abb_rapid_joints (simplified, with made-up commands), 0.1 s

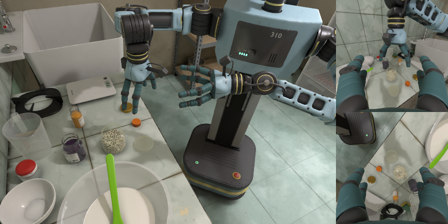R joints 85 69 -67 107 -86 108 -139, 440 -329 262, 0 1 -100, 100 -6 0, 112, tips 19 -66 131, 19 66 131, -19 66 131, -19 -66 131. L joints 71 23 -79 115 35 -23 130, 416 -195 328, 27 -95 -13, -96 -27 0, 112, tips 19 66 131, 19 -66 131, -19 -66 131, -19 66 131. Torso joints 590. Camera 931 -73 731, -68 -22 -70, -35 94 4
T_ROB_R: MoveAbsJ [85.2,69.2,-67.0,106.8,-86.1,107.9,-138.5], v10, fine, tool0;
T_ROB_R: g_MoveTo 111.7;
T_ROB_R: Set_thumb [18.6,-65.8,131.2];
T_ROB_R: Set_index [18.6,65.7,131.2];
T_ROB_R: Set_middle [-18.6,65.7,131.2];
T_ROB_R: Set_ring [-18.6,-65.7,131.2];
T_ROB_L: MoveAbsJ [71.1,22.8,-78.5,115.0,35.1,-23.3,129.9], v10, fine, tool0;
T_ROB_L: g_MoveTo 111.7;
T_ROB_L: Set_thumb [18.6,66.1,131.0];
T_ROB_L: Set_index [18.6,-66.1,131.0];
T_ROB_L: Set_middle [-18.6,-66.1,131.1];
T_ROB_L: Set_ring [-18.6,66.1,131.0];
Set_torso [590.5];

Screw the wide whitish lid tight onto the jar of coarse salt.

T_ROB_R: MoveAbsJ [85.9,69.4,-68.3,107.0,-86.0,107.2,-138.4], v60, fine, tool0;
T_ROB_L: MoveAbsJ [70.6,22.8,-78.6,115.0,34.5,-23.1,129.9], v60, fine, tool0;
T_ROB_L: Set_middle [-18.6,-66.2,131.0];
Set_torso [578.9];
